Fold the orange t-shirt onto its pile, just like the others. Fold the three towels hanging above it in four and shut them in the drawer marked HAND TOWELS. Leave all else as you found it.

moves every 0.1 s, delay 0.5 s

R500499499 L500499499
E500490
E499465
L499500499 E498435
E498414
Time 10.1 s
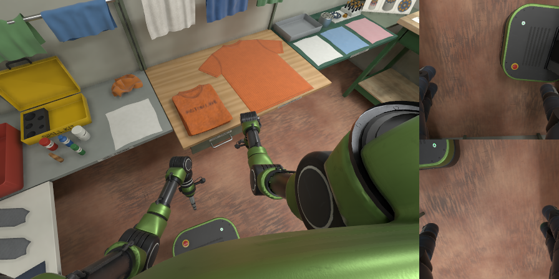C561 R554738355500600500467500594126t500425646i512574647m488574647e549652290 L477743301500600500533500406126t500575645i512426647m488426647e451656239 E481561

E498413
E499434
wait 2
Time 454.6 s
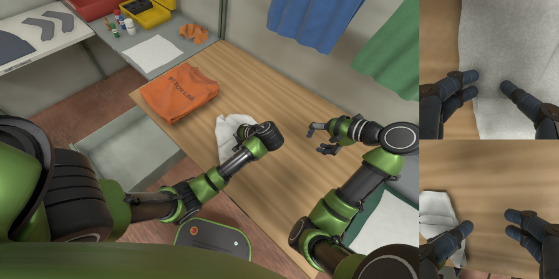C561 R595644324489596525566526429039t500471645i512527646m488528647e575654248 L539684341504599513431493572026t500522645i512479647m488479647e480652273 E515560

hold
hold
hold
Lt500499500i500500501m500501500
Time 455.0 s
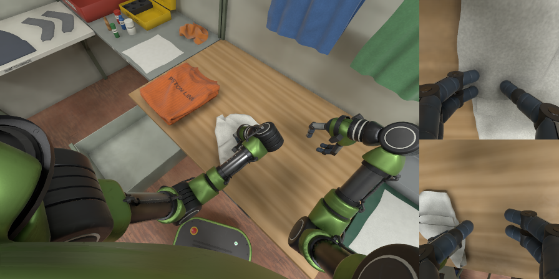C561 R595644324489596525566526429039t500471645i512527646m488528647e575654248 L539684341504599514431493572026t500522645i512479646m488479646e479652273 E515560

Lt500497499i500502500m500502500
Lt500492497i500506498m500506498
L499501500t500485494i500511496m500511496
Lt500483493i500514495m500514495
Lt500488496m500510497
Lt500494499i500506499m500506499
Lt500499501i500502500m500503500
L499500499t500501502i500501501m500501501
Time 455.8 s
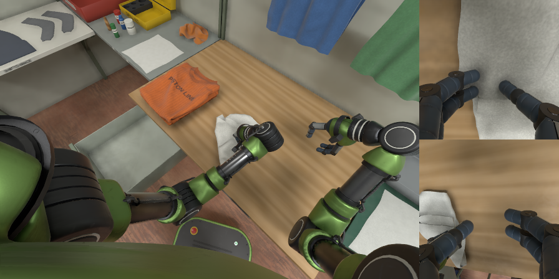C561 R595644324489596525566526429039t500471645i512527646m488528647e575654248 L539684341504599514431493572022t500520645i512481646m488481646e479652273 E515560

Lt500503502i500500501m500500501
Lt500504502i500499501m500499501
Lt500504502i500498501
Li500498501m500499501
L499501500t500503502i500498501m500498501
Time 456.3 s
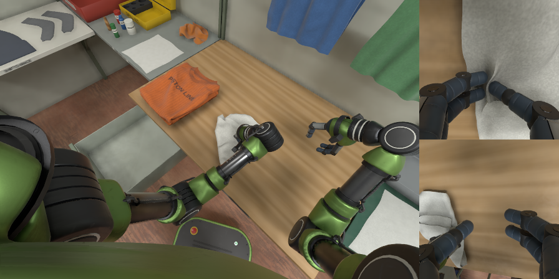C561 R595644324489596525566526429039t500471645i512527646m488528647e575654248 L539685341504599513431493572001t500508641i512490644m488489644e479652273 E515560

Li500498501
hold
Lt500502501
Lt500503501
Lm500499501
hold
Li500499501m500500501
Lt500499500i500501500m500502499
Lt500494498i500505499m500506498
Lt500489496i500509497m500510496
Lt500490496
Lt500488495i500510496m500511496
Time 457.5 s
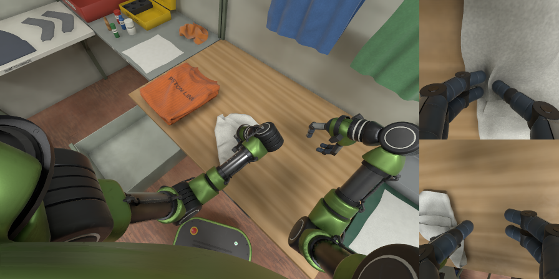C561 R595644324489596525566526429039t500471645i512527646m488528647e575654248 L539685341504599514431493572008t500512644i512488646m488486646e479652273 E515560

L499501499i500511496
Lt500484492i500514494m500514494
Lt500483491i500515493m500515493
hold
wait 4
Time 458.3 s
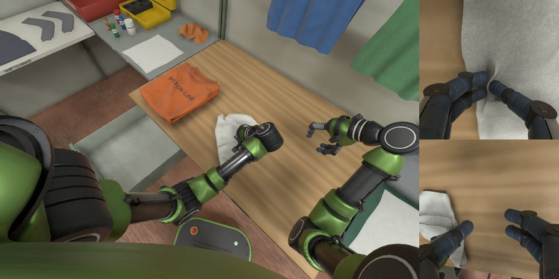C561 R595644324489596525566526429039t500471645i512527646m488528647e575654248 L539685341504599514431493572000t500508643i512491645m488491645e479652273 E515560

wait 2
L499499499
L498497499501500500500
L498494499502500499500
L497491498504500499500
L496487498505500499500t500483491
L496484497506499499500
L495480497507499499500
L495477497509499498500
L495474496509499498500
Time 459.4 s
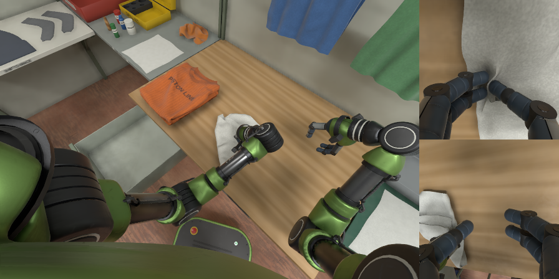C561 R594644324489596525566526429039t500471645i512527646m488528647e575654248 L538684341504599515431492572000t500508643i512491645m488491645e479652273 E515560

L495473496510499498500
L495473496509498498500
L494473497509498498500
L495472497508498498500
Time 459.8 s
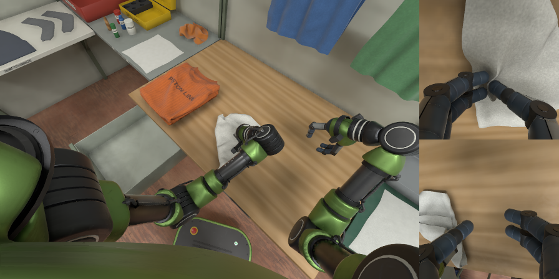C561 R595644324489596525566526429039t500471645i512527646m488528647e575654248 L537679340505598521430488571000t500508643i512491645m488491645e478653271 E515560

L495471497508499498500
L495471497508499498500
L495471498508498498500
L496471497508498498500
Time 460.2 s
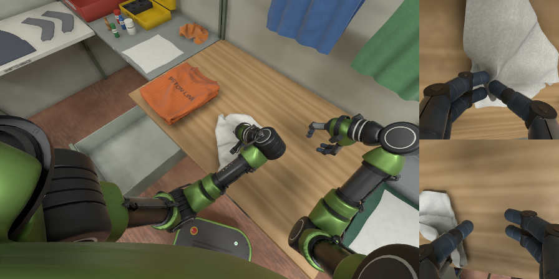C561 R595644324489596525566526429039t500471645i512527646m488528647e575654248 L536669339508594534429481568000t500508643i512491645m488491645e476654268 E515560

L496470497508498498500
L496469497507498498500
L496469498507498498500
L496469498507498497500
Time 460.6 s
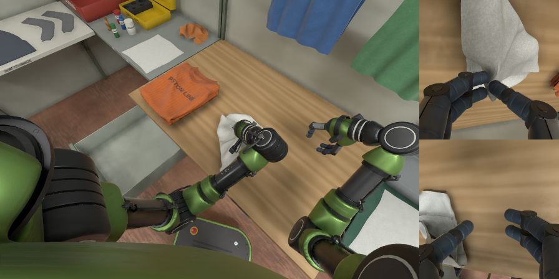C561 R595644324489596525566526429039t500471645i512527646m488528647e575654248 L534658339509590543427477565000t500508643i512492645m488491645e476654267 E515560

L496469498507498497500
L496468498506498497500
L496468499506498498500
L496467499506498498500
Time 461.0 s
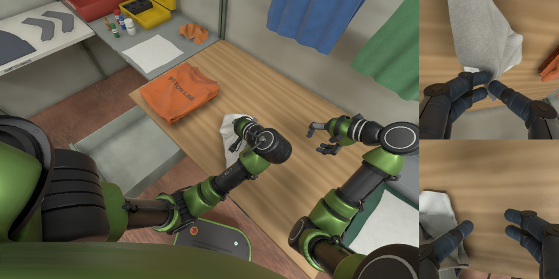C561 R595644324489596525566526429039t500471645i512527646m488528647e575654248 L533648338510585552425473560000t500508643i512492645m488492645e477654267 E515560

L497467500506499498500
L497467501505499497500
L497466502505499497500
L497466502504499497500
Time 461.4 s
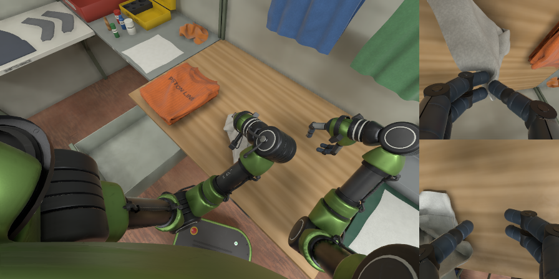C561 R595644324489596525566526429039t500471645i512527646m488528647e575654248 L532638338512581558423471557000t500508643i512492645m488492645e479653267 E515560

L497466503504499498500
L498469503504499498500
L498473503504499498500
L498477502
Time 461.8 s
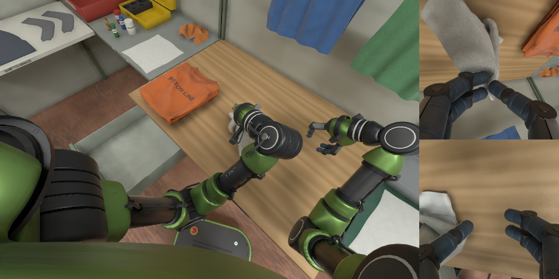C561 R595644324489596525566526429039t500471645i512527646m488528647e575654248 L532625338513576564421469553000t500508643i512492645m488492645e484651269 E515560

L498482502502499499500
L498487502
L498492501501500499500
L498495500
